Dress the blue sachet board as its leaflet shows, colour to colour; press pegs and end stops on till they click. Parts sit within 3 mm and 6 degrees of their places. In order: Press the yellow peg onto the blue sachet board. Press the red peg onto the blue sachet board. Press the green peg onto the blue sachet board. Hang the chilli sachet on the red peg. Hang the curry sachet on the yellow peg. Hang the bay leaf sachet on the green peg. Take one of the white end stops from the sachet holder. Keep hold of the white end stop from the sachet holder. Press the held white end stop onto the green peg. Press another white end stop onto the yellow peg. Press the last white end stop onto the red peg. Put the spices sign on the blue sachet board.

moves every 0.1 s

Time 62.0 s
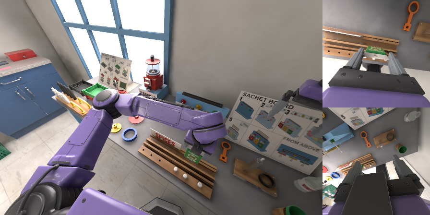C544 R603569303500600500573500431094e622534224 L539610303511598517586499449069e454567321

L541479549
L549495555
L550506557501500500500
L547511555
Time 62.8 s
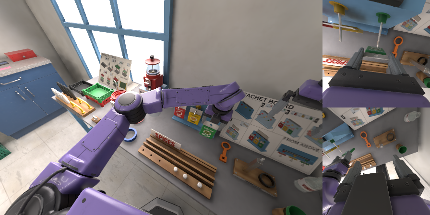C544 R603569303500600500573500431094e622534224 L564610333510598517586500449069e475565315

L503501505
hold
hold
hold
L502500504500499500500
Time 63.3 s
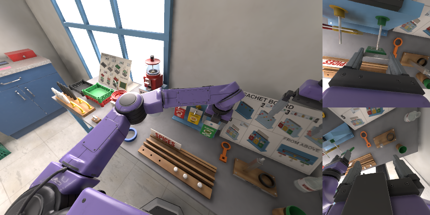C544 R603569303500600500573500431094e622534224 L564610334510598518586500449069e476565315

L504499508
L508499514
L511500518
L513501522501499499500
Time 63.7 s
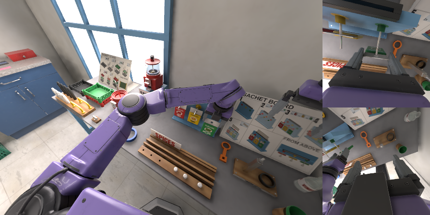C544 R603569303500600500573500431094e622534224 L566610338510598517586500449069e479565313

L514501522
L511501519
L508501514
L504500508
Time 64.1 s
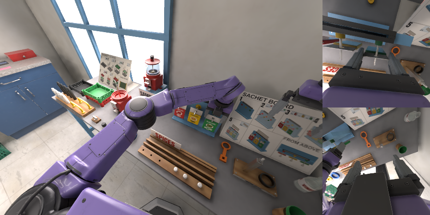C544 R603569303500600500573500431094e622534224 L570611345511598518587500450069e485566309

hold
hold
hold
L500501500500500500508
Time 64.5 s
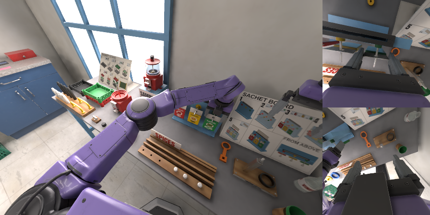C544 R603569303500600500573500431094e622534224 L571611346511598518587500450069e486566309

hold
L500497499
L499490497
L496481491499500501500
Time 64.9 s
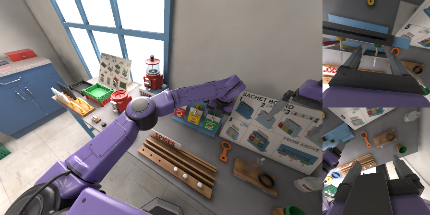C544 R603569303500600499573500431094e622534224 L571609345511598518587500450077e486565309

L492477482498500502500
L485481465495500503500
L479490448492500505491
L474503434490500506500
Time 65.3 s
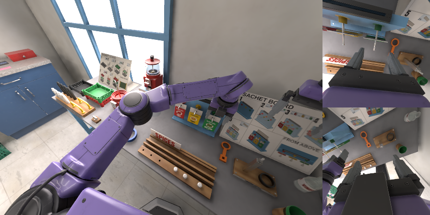C544 R603569303500600500573500431094e622534224 L566603333507599512587500450068e481561311

L472514428489500507489
L471525426489500507500e482517513
L471531426489500507488
L470535427489500507500
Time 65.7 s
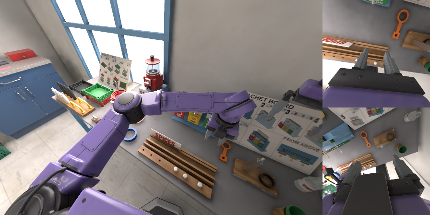C544 R603569303500600500573500431094e622534224 L557611308500600501587500450045e474565315

L471535429489500506489
L472537432490500506500
L475539438491500506500
L479542448492500505500
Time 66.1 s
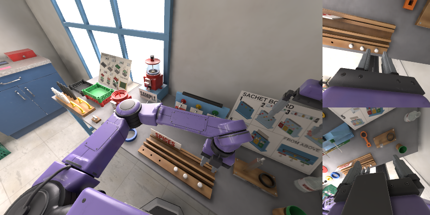C544 R603569303500600500573500431094e622534224 L549624286494599490587500450034e472575317

L483544460494500504500
L488538473496500502500
L492529484
L497515492498500500500
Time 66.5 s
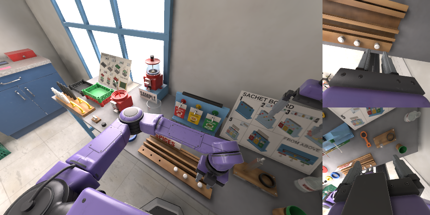C544 R603569303500600500573500431094e622534224 L545636277492599486587500450034e472584317

L499507497
hold
L500500500
hold
L500500500
L499505499
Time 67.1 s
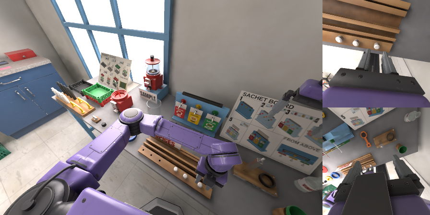C544 R603569303500600500573500431094e622534224 L545637276492598485587500450034e472586317

L499512499
L499522499500501500500
L500527499
L500526499
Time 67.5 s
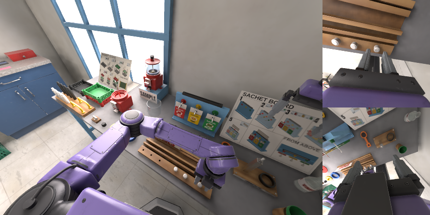C544 R603569303500600500573500431094e622534224 L545643276491598485586500449034e472589316

L500519499
L500510500501500500500
hold
hold
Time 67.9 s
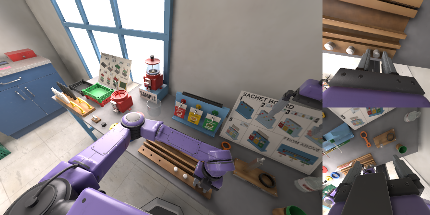C544 R603569303500600500573500431094e622534224 L545648276491599485586500449034e472591316

hold
L499500500500500500466
hold
hold
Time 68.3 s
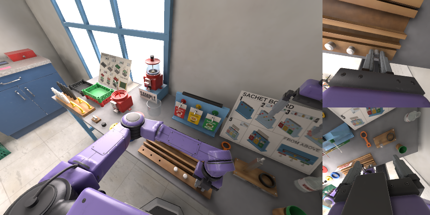C544 R603569303500600500573500431094e622534224 L545648276491599486586500449018e472591316

L500500500
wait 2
L500496500
L500490501501500499500
L502477506505500497500
L504467512511500493500
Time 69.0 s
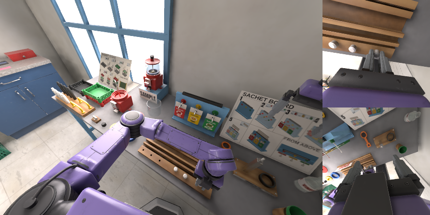C544 R603569303500600499573500431094e622534224 L545643277493599488586500449018e472590316

L507457521519500489500
L510453528525500485500e493461506
L512454536529500482500e491461505
L514459540531500481500
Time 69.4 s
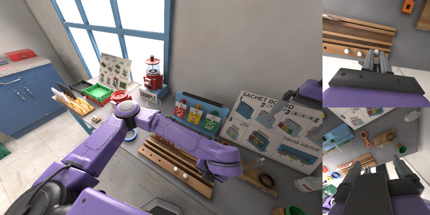C544 R603569303500600500573500431094e622534224 L548628287510598517586500449018e470577318

L515466545531500481500
L516472548532500481500
L517477550531500481500
L517479551532500481500
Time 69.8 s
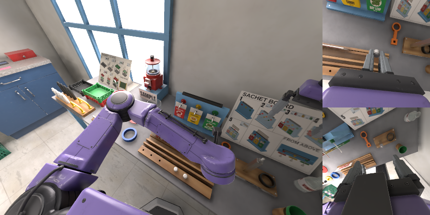C544 R603569303500600500573500431094e622534224 L553619303530580551586500450018e466567319

L517481551531501481500
L516481550532501480500
L515484547532501480500
L514487543531500480500
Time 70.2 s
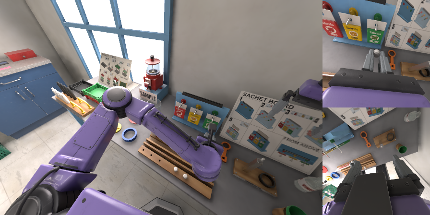C544 R603569303500600500573500431094e622534224 L558612320545548576586500449018e464562318

L514491538528500483500
L513494532523500486500
L511497524516500491500
L507499516509500494500
